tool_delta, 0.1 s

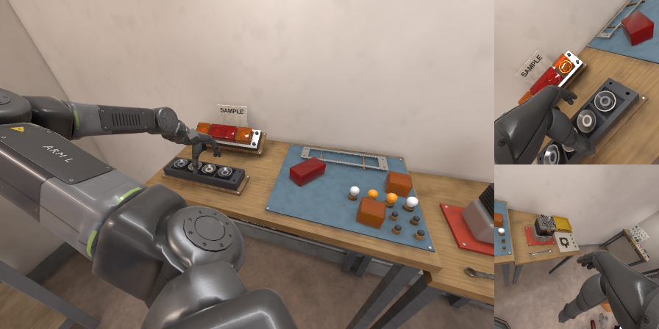R 395 147 2, 0 100 0, 93 0 36, 96, tips 15 -12 123, 21 106 124, 4 106 125, -13 107 122, -28 104 102. L -171 407 567, 1 100 0, -59 1 -81, 94, tips 18 9 124, 22 -103 125, 6 -97 126, -10 -40 66, -22 -39 59. Base. Head 69 36. Camera 484, -5 61 79, 100 7 0

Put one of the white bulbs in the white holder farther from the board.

L500500500500500500502t498503499i502497499m501491499r500500500l501500499 B500500500
